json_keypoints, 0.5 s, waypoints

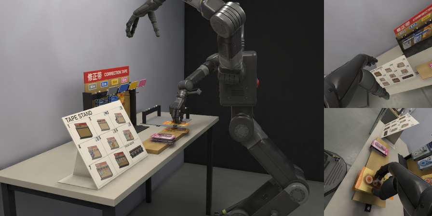R 340 -183 76, 0 0 -100, 30 95 0, 30, tips 15 23 124, 24 69 126, 6 68 125, -10 40 61, -21 40 55. L 369 364 567, 0 0 -100, -100 0 0, 96, tips 15 12 123, 21 -106 124, 4 -106 125, -13 -107 122, -28 -104 102. Base. Camera -78 1749 542, 26 -95 -19, -97 -26 -1
{"right": {"points": [340.0, -183.5, 195.7, 332.5, -207.3, 75.7, 347.8, -159.6, 75.7], "thumb": [14.7, 23.0, 124.3], "index": [23.7, 68.6, 125.7], "middle": [6.1, 67.8, 125.1], "ring": [-9.8, 40.2, 60.9], "little": [-20.9, 40.2, 54.9]}, "left": {"points": [369.6, 364.8, 687.3, 311.4, 364.3, 567.4, 427.4, 364.4, 567.2], "thumb": [15.0, 12.0, 123.1], "index": [21.1, -105.6, 124.2], "middle": [4.0, -106.2, 125.3], "ring": [-12.6, -106.9, 121.5], "little": [-28.2, -104.4, 102.2]}, "base": [0.0, 0.0, 0.000]}

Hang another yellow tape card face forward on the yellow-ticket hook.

{"right": {"points": [350.5, -159.9, 241.4, 381.1, -181.0, 126.0, 391.8, -147.5, 128.1], "thumb": [17.6, 47.7, 116.8], "index": [21.8, 54.2, 121.8], "middle": [5.6, 56.3, 121.1], "ring": [-9.8, 40.7, 57.5], "little": [-21.0, 40.2, 52.6]}, "left": {"points": [369.2, 365.1, 687.3, 311.0, 364.7, 567.4, 427.0, 364.7, 567.2]}, "base": [0.1, 0.0, 0.000]}
